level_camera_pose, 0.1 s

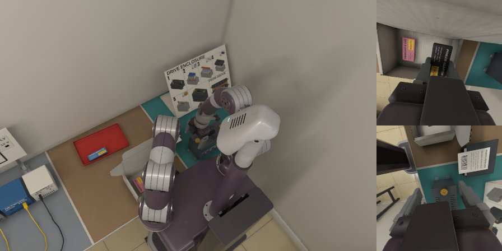R 140 1277 732, -14 98 -10, -59 -1 80, 94. L -23 1374 623, -13 98 18, 82 1 57, 41. Base. Camera 2284, 7 84 53, 100 -9 0
R535819433486598490441499580094 L494843406487598518582501557041 B500500500

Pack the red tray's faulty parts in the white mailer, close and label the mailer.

R535819433486599490441499580094 L494846406487598518582501557031
